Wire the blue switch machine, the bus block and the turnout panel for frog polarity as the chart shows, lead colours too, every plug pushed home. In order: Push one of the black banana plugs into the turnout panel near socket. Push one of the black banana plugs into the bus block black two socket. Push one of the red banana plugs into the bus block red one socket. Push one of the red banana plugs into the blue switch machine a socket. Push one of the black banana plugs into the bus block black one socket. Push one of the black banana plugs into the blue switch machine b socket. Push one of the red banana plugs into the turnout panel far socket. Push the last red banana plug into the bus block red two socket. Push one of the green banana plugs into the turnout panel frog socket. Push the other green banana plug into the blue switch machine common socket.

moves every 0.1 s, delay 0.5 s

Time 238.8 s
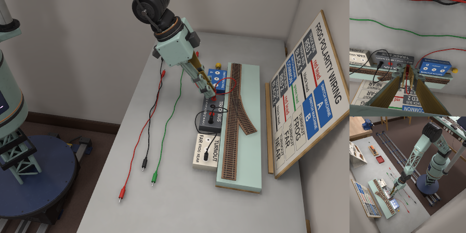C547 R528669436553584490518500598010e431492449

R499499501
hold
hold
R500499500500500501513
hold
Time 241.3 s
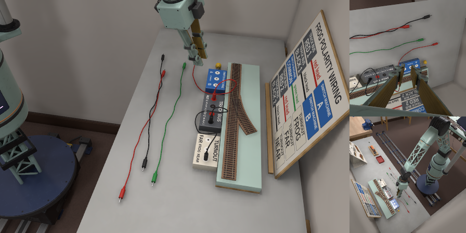C547 R520650459531594512550473583024e418480454

R502506524515513509500
R502507524515512509500
R502508523515512509500
R502508523515512509500
R502510523515512510500
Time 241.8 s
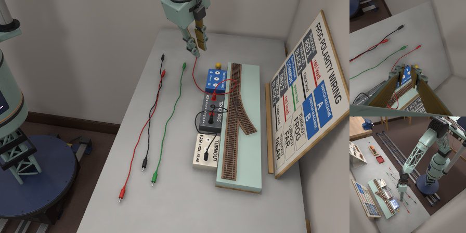C547 R520651473524593527572464560024e422483454

R502511522515512510500
R502513521515511510500
R502513520515511510500
R503516519515511511500
R502518519515511511500
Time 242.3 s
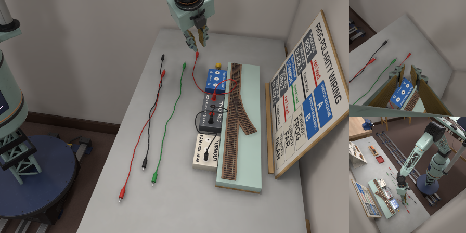C547 R521654485517588544588466533024e429490452

R502519516514511511500
R502520514512510510500
R502517511510508508500
R501516508509506507500
R500514505506504505500
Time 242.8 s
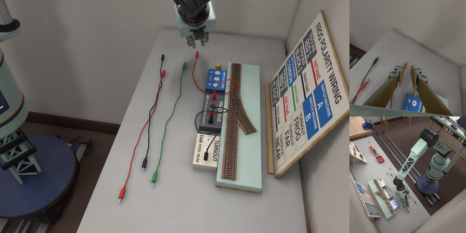C547 R522660496512579560598480507024e439501450

R501512503
R501509502
R501505501501500500500
hold
hold
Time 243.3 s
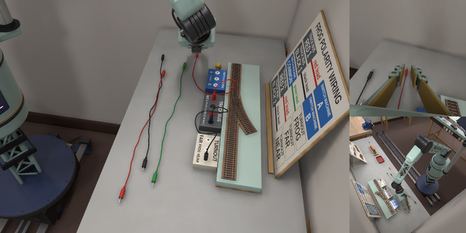C547 R523669503509568572599497490024e448514447

hold
hold
R499507500500501500494
R499513500
R499515500
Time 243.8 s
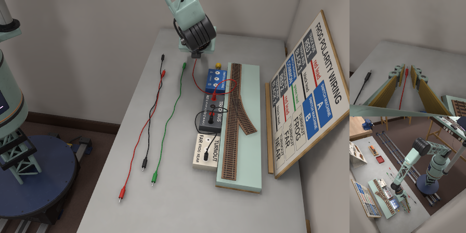C547 R523673504509566574599500488024e451518447

R500511500
R500506500
R500503500499500500500
hold
hold
hold
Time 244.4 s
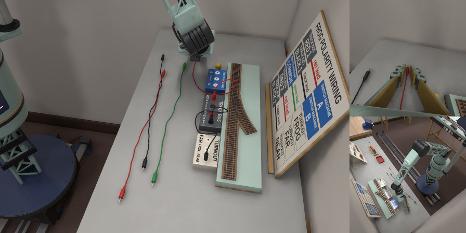C547 R523677504509566574599500487018e452521447

R500502500500500500491
R500502500500500500491
R500502500499500500491
R501502500499500500494
R501502500500500500494
R501502500500500500495
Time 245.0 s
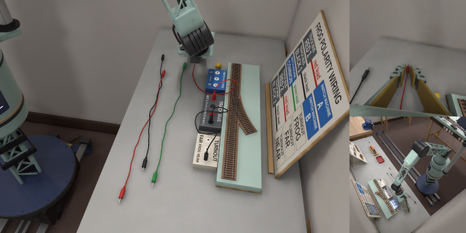C547 R523678504509566574599500488018e453522447

hold
hold
hold
hold
R500496500
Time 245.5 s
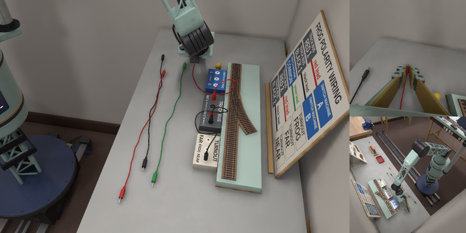C547 R523678504509566574599500488010e453522447

R500489500499500499500
R500481499497498497500
R500478498494496494500
R499478497491493491500
R499478496489491489500
R500480495487491488500
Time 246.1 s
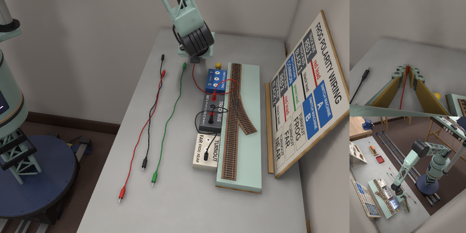C547 R523678504509566574599500488010e453521447

R500483493487490488500
R499485493486490489500
R499487492486490489500
R500488492486490489500
R500489491486490489500
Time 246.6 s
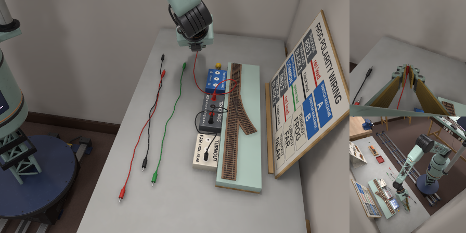C547 R522668502512573568599486497010e445509450

R500489492486489490500
R499490491486489490500
R500492490486489490500
R500494490486489490500
R501494490486489490500
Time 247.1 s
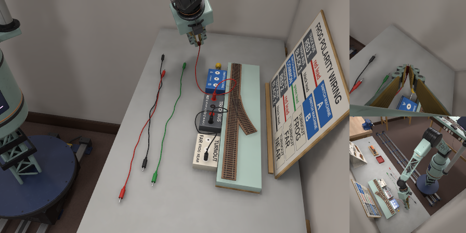C547 R522660498518583552592467519010e435496456

R501495490486489491500
R501495490486489491500
R501496490486489491500
R501498489485489491500
R502499488485490491500
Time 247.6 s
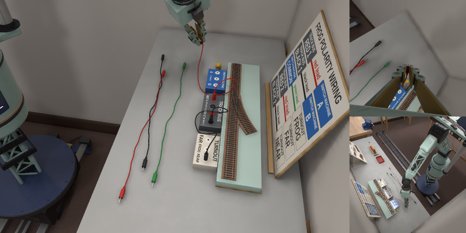C547 R522655494526589537579458545010e427487461

R502500488484492490500
R502501487484495489500
R502504487483498488500
R502507486483499488500
R503509486483496489500
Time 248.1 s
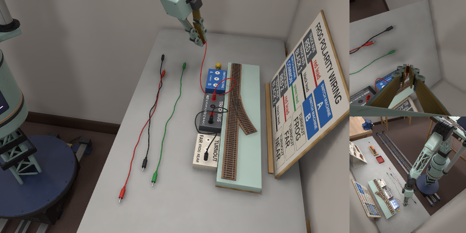C547 R523653488535591522559460570010e421482466

R504511485483493491500
R508512486484490492500
R509514488485489494500
R512515489486490495500
R512516490488491496500
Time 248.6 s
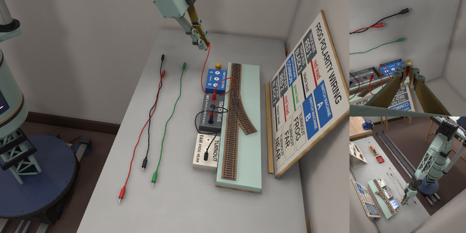C547 R525653482551586502545472585010e419481472

R512516492490493497500
R512516494493495497500
R510513496496497498500
R507508498
R503504499
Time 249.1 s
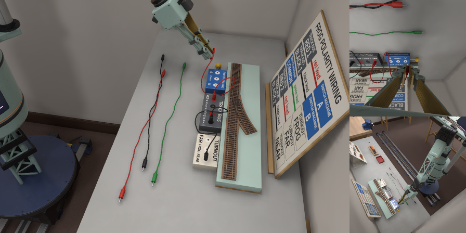C547 R529659475562578490526492596010e425487476

R501503500
hold
hold
hold
R499502500
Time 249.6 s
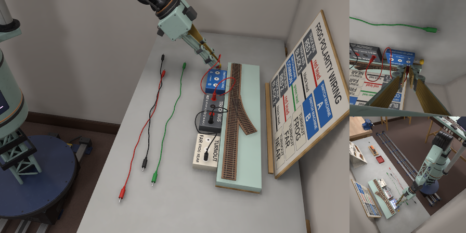C547 R535665472566574487518501598010e432494477

R499505500500501500500
R499506499
R499506500
R500506500
R500508500
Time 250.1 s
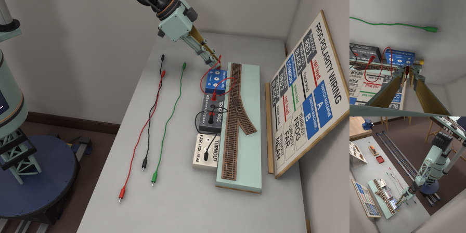C547 R535666472566574487518501598010e433495477

R500510500
R500511500
R500511500
R500511500
R500506499
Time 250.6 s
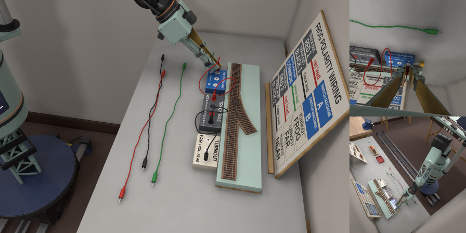C547 R535669472566574486519501598010e435497477

R499500500
R499499500
hold
hold
R500500499500500500513
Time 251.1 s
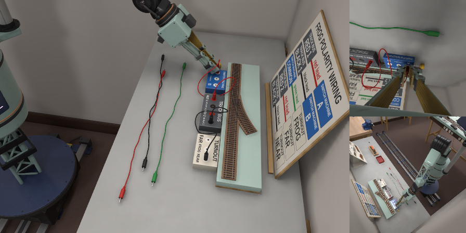C547 R535672472567573486519501598010e437499478

R500499499
hold
hold
hold
hold
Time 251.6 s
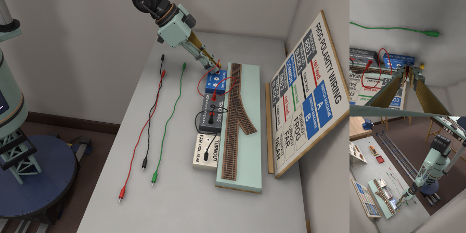C547 R535672472567573487519501598010e436499477

R498497501
R494491501
R489483500499499501500
R485478497499496502500
R480475490498492504500
R475474478497487506500
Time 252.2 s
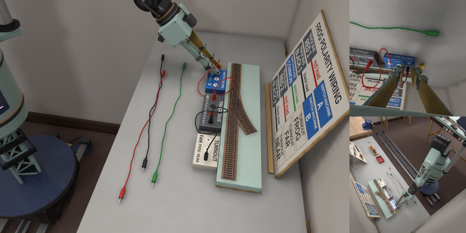C547 R535671472565574486519501598024e436499477

R472476469496484508500
R471480462495483510500
R472485459494485512500
R474488455495488514500
R475491453496492516500
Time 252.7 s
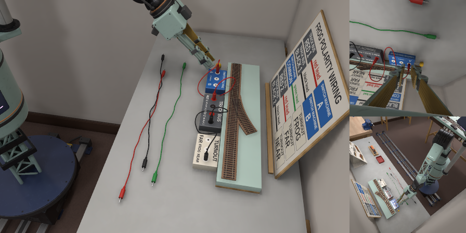C547 R529663471565575489514503599024e428490475

R476493451496496519500
R477495453495496519500
R479497453493493517500
R481499457490490514500
R483500463489488512500
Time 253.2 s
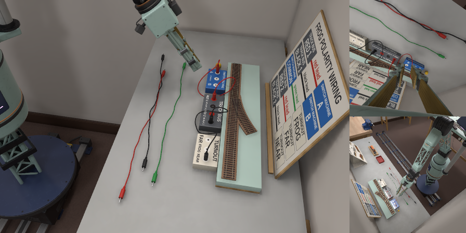C547 R514653453553585497486512598024e415477457

R484502465488487511500
R485503466487487511500
R485503469487488511500
R486504469487488511500
R487505469487488511500
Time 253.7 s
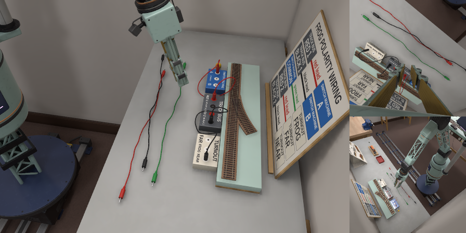C547 R503651430529596494469516594024e410474445

R487505471487488511500
R487506472487488511500
R488507473486488511500
R489508473486488512500
R489508474487489512500
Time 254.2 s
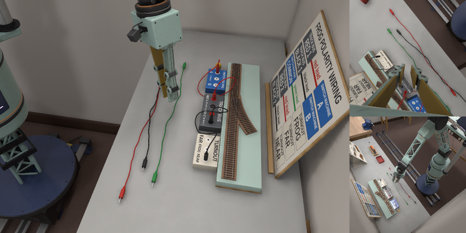C547 R495652414514597480445524580024e412476442

R489510475487489512500
R489511476487488512500
R490511477487488512500
R491512477487488512500
R492514479487488512500
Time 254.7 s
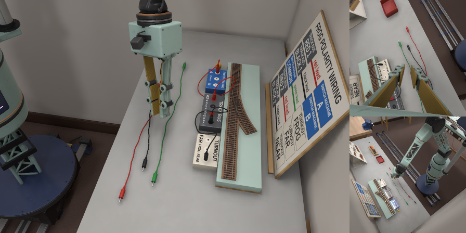C547 R488655399503593463424526560024e418481442

R491516480488488512500
R492516483489489511500
R494516485490490510500
R496515489491491509500
R497514492493493507500
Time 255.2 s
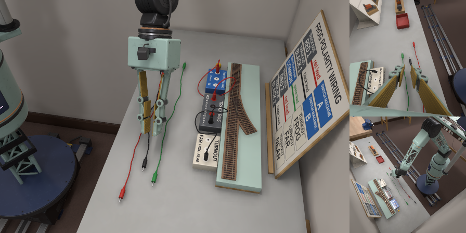C547 R482660387494584446409518538024e427489442

R497512495495495505500
R498510496497498503500
R499508498
R500505499
hold
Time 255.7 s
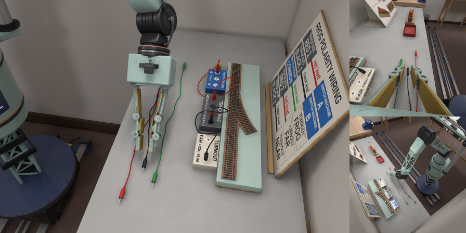C547 R479668378491572432402504518024e437500443

R500501500
hold
hold
R500507500501500500494
R500512500
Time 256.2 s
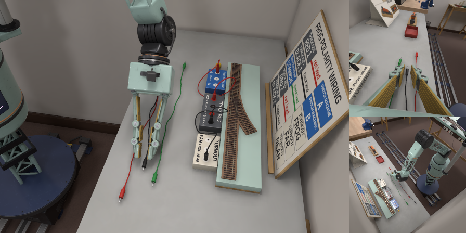C547 R478673376490569428401500514024e442506443

R501514500
R500510500
R500505500500499500500
R500503500
R500502500500500500491
R500502500500500500491
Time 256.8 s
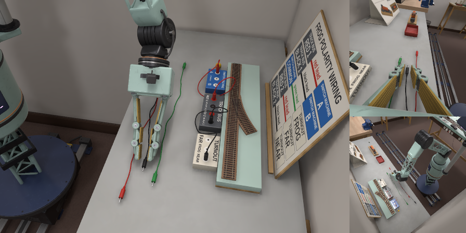C547 R478676376490569429401500514020e443507443

R500501500500500500489
hold
hold
hold
hold
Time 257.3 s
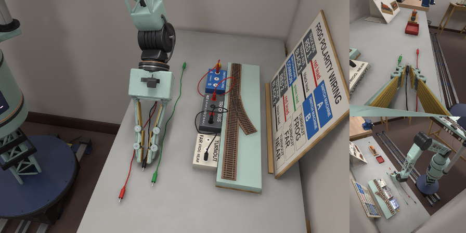C547 R478678377490569428401500514011e445510443

hold
R500495500
R500489500
R501482501502502497500
R502480502504505494500
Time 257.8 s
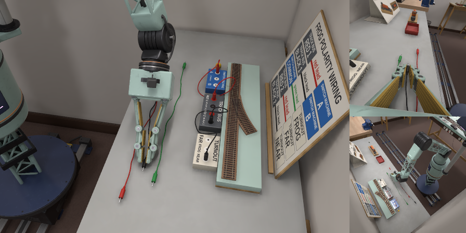C547 R478678377490569428401500514010e445510443

R502480505507509491500
R504481507509511489500
R504482508509512488500
R505484509510512488500
R506486511510512488500
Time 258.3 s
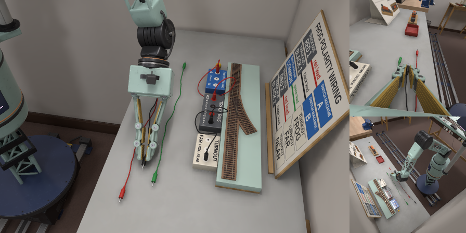C547 R478674377491569429401502515010e442506443

R507487512511511488500
R507489512511512487500
R507489512511512487500
R507490514511511488500
R507491514511511488500
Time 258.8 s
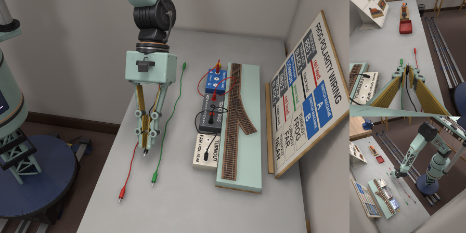C547 R480665380493580440407517534010e431493440

R507492514511512488500
R509493515511512488500
R509493516512512489500
R509494516511512489500
R510494516511512488500
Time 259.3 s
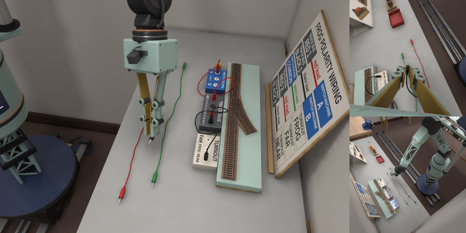C547 R484659387501589455422529556010e421484438

R510495517511512488500
R510496518511512488500
R511497518511512488500
R512497520511511488500
R513499521511509487500
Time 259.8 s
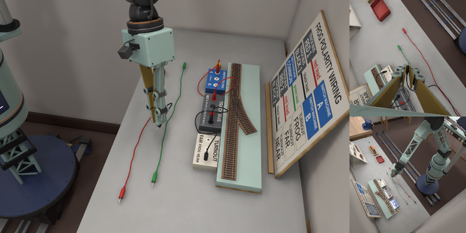C547 R488655395511595470443531576010e413478436

R515501523510505484500
R516502524509503482500
R518504525509504482500
R517508528509506483500
R520508525509509485500
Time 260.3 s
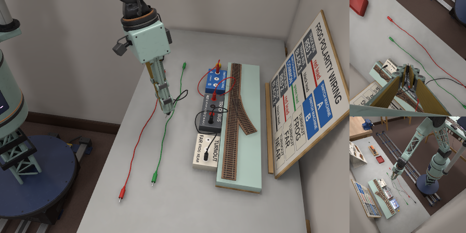C547 R494652404526595482468526591010e408474435

R522509524509512488500
R526511522509513490500
R529514520508514490500
R530516516507513490500
R530518512505511491500
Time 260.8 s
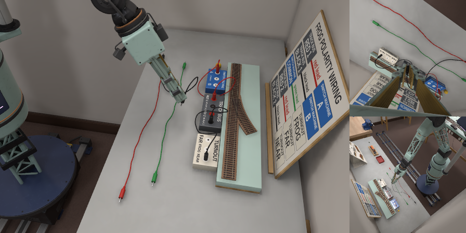C547 R503653415550586492484519597010e409474435

R526517507503508493500
R521515503501505495500
R514512501500503497500
R509508500
R504504500
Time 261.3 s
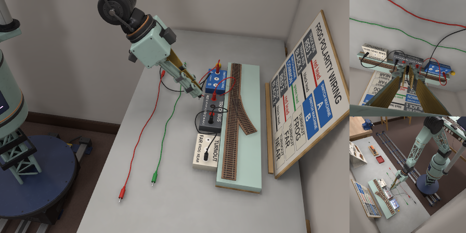C547 R516659426563577490509505599010e421483441

R501502500
hold
hold
hold
hold
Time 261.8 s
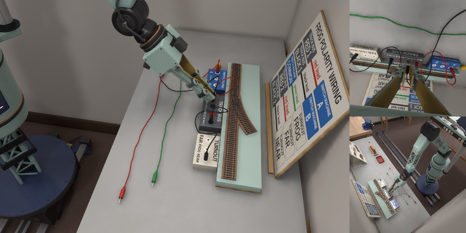C547 R526665428567573486519501598010e431492444

R500503499501500498500
R499505499501500497500
R499506499
R500506500
R500508500
R500509500
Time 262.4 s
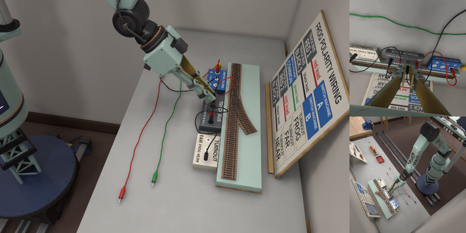C547 R527666428567573486519501598010e431493444

R500510500
R500512500
R499511500
R500511500
R500506500500500502500
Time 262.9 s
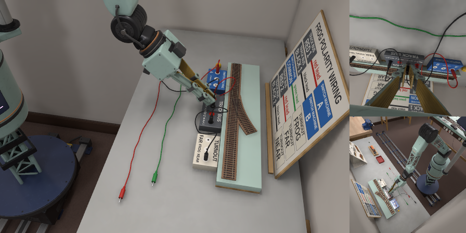C547 R526669427569571487519500598010e434496443

R499500500
hold
R499500500
hold
hold
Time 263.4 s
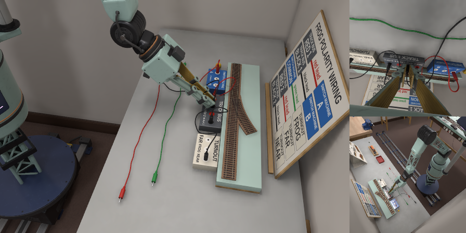C547 R526671427571569487519500598010e436499443

R500500500500500501513
hold
hold
hold
R500499500
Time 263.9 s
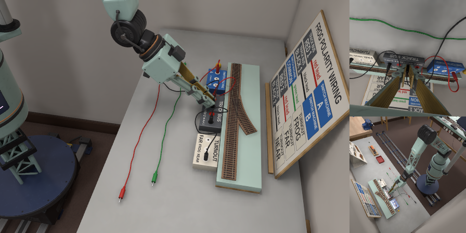C547 R526671427570570487518500598010e436498443

R496494500
R492488501
R487481505501502501500
R483477509503504502500
R479474517506509504500
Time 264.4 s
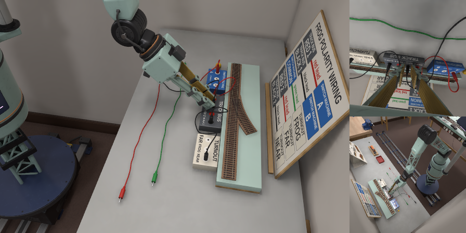C547 R526671427569571487518500598024e435498443

R476473524509513506500
R477477532511514507500
R478482532512514508500
R481488532513514508500
R483490532514513509500
